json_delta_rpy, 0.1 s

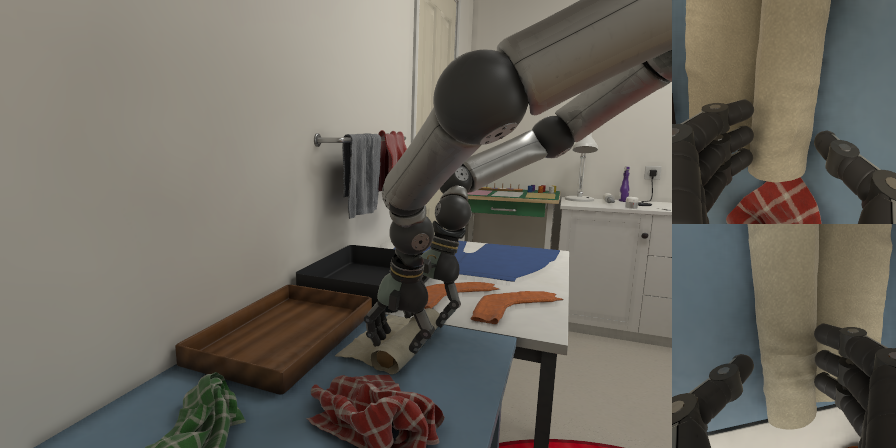R 540 -101 53, 17 19 -97, 98 -5 17, 50, tips 0 -34 145, 23 33 147, 0 33 146, -23 33 147. L 554 47 54, 16 -21 -97, -98 6 -17, 49, tips 0 34 145, 23 -33 147, 0 -33 147, -23 -33 147. Camera 283 869 448, 43 -88 -19, -90 -44 0

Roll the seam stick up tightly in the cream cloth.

{"right": {"position": {"x": 1.2, "y": 0.0, "z": -4.2}, "rotation": {"roll": 0.4, "pitch": -0.8, "yaw": -0.1}}, "left": {"position": {"x": 1.6, "y": 0.0, "z": -4.3}, "rotation": {"roll": -0.5, "pitch": -0.7, "yaw": 0.0}}}
